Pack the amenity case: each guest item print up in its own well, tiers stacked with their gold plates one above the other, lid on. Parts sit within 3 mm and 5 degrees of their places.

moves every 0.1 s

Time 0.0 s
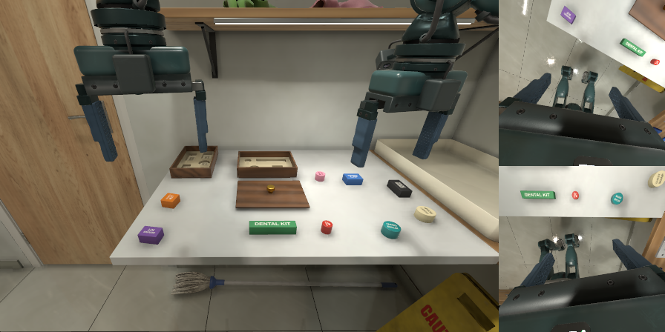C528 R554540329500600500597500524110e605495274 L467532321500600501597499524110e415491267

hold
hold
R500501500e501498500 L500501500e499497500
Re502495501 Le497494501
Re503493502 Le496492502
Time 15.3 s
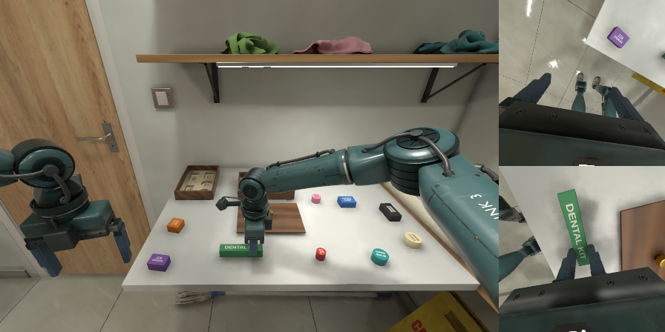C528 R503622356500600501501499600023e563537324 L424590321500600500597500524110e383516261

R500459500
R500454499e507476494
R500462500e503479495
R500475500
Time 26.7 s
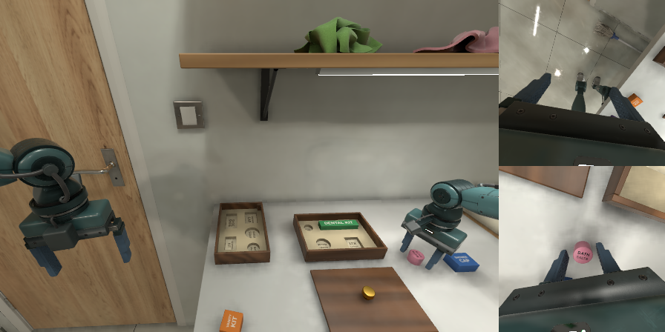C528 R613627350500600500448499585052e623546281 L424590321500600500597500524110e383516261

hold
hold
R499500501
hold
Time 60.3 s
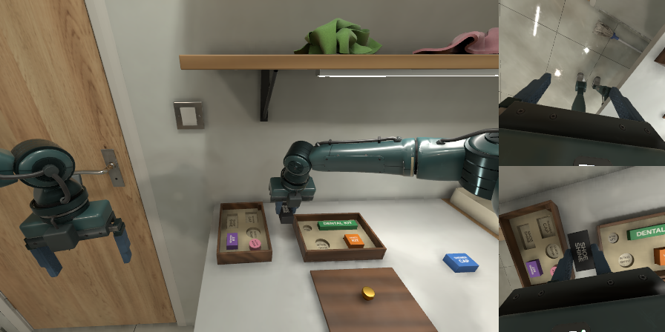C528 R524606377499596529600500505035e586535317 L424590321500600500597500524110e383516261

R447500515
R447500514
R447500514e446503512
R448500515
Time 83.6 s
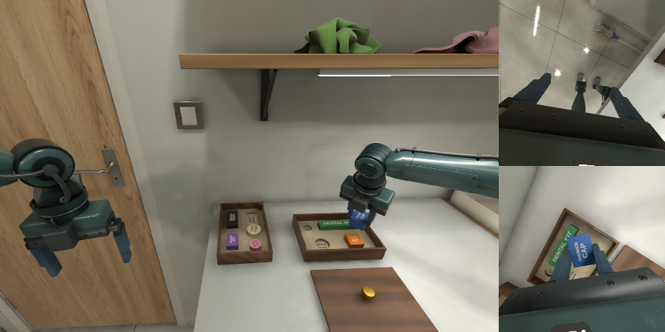C528 R575606368520596521574500433039e612540298 L424590321500600500597500524110e383516261

R448500517500484500500e473493527
R447500516500484500500e471493526
R447499516501483500500e469495525
R448500516500483500500
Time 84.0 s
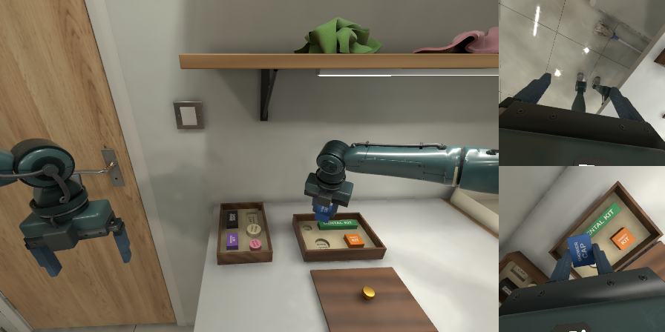C528 R552606375514596526588500453039e599537310 L424590321500600500597500524110e383516261

R448500516500484500500
R448500516500484500500
R448499516501484500500
R447499516501483500500e460501517
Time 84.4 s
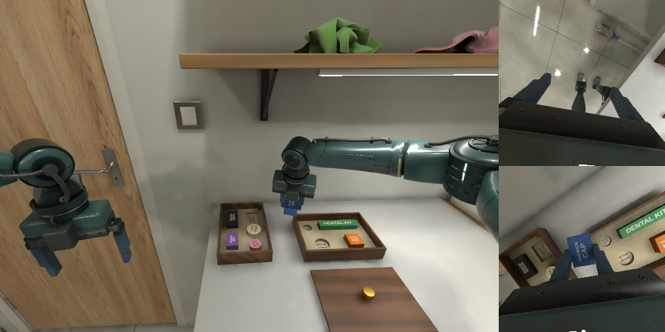C528 R529606383507596528597499476039e583538319 L424590321500600500597500524110e383516261

R447500516500483500500e459502514
R449501515500484500500e458505512
R451505514501484500500e460510509
R456510513501485500500e461513507
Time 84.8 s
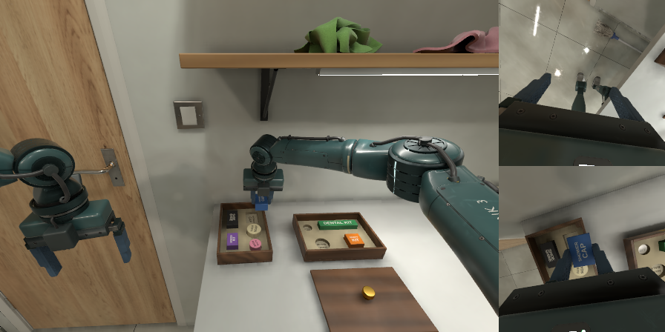C528 R507608389500596529600500501039e564540324 L424590321500600500597500524110e383516261

R473514508501491500500e475509503
R491514503e491508501
R500510501e499505500
R501505500500500501500
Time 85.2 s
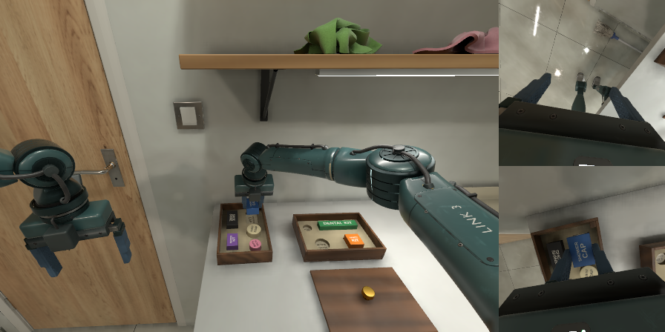C528 R503613391498596529600500506039e557544325 L424590321500600500597500524110e383516261

R500502500
hold
hold
hold
hold
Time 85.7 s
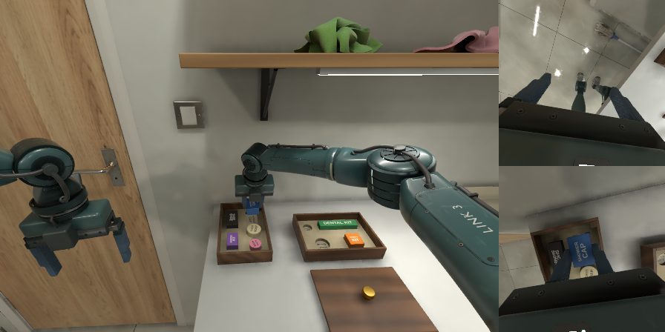C528 R503613391498596529600500507039e557544325 L424590321500600500597500524110e383516261

R501508503503500495500
R501516505505501491500
R499517503506500491500
R499513500506500493500
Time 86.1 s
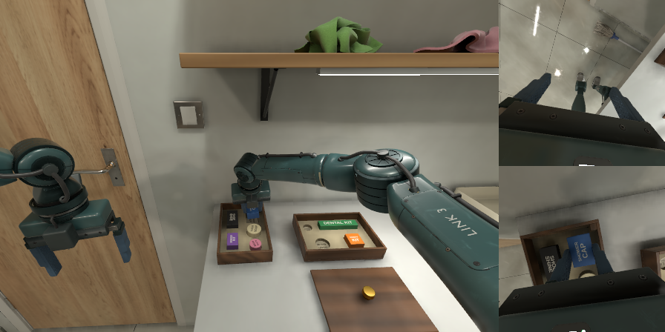C528 R503619392508593536599489506039e553546325 L424590321500600500597500524110e383516261

R500509499503500496500
R500506499
R499503498
R497502497
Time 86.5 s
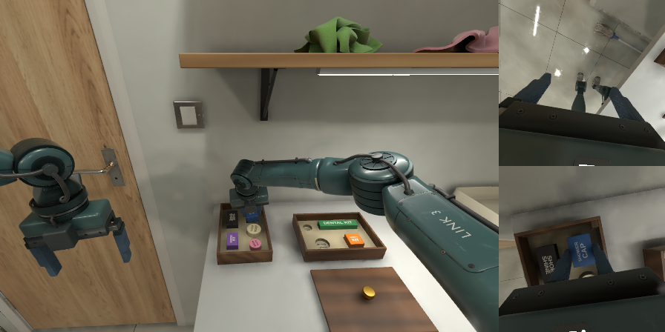C528 R502621392511592538599486506039e551547325 L424590321500600500597500524110e383516261

R498503498498500503500
R500505500495500506500
R503506502493500508500
R503507502493500508500
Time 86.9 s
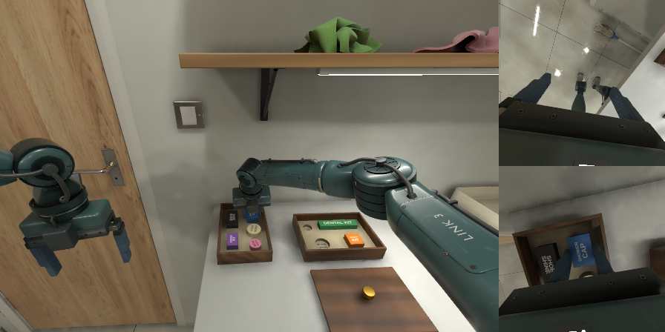C528 R503624392502595530600496506039e553549325 L424590321500600500597500524110e383516261

R502504502496500505500
hold
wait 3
R500500500500500500507
hold
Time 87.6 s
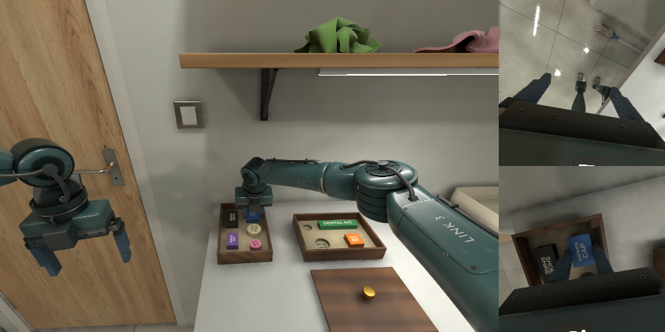C528 R503624392499596528600499506039e554551325 L424590321500600500597500524110e383516261

hold
hold
R500493500
R500481500
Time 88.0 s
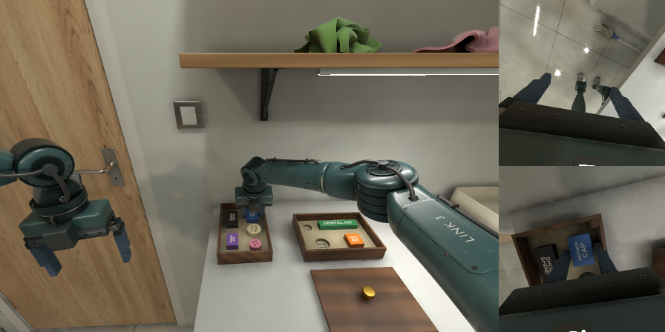C528 R503623392499596528600499506046e554550325 L424590321500600500597500524110e383516261

R501469498498500500500
R501463495493500500500e498479500
R504465489488500499500
R508472479484500499500
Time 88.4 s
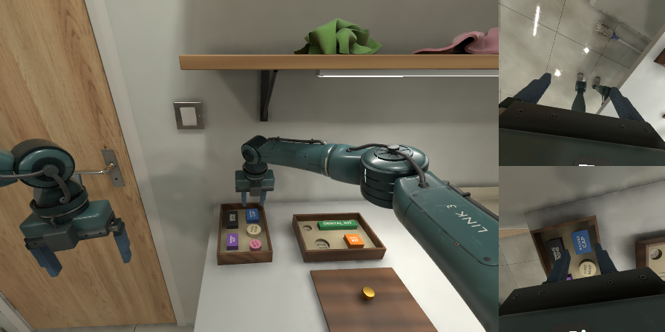C528 R504609389500598519600499506046e554543325 L424590321500600500597500524110e383516261

R510483476484500500500
R509493480488500500500
R505499487493500499500
R502500495
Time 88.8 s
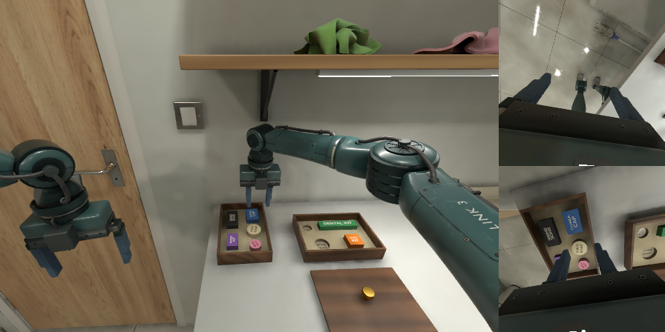C528 R507604381500600501600500507046e557542325 L424590321500600500597500524110e383516261

hold
R500500500
hold
B500501499
B501506496
B503512492
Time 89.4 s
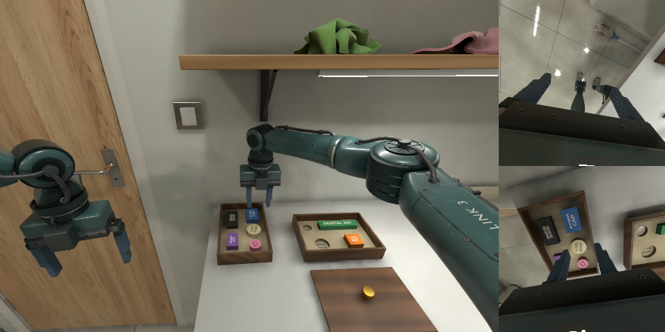C528 R507604381500600500600500507046e556542325 L424590321500600500597500524110e383516261

B505518488
B506523484
B507528480
B508531478
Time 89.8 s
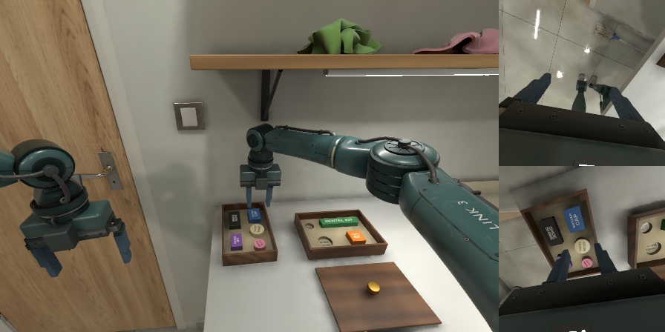C528 R507604381500600500600500507046e557542325 L424590321500600500597500524110e383516261

B509533477
B510534476
B510534476
B509533477
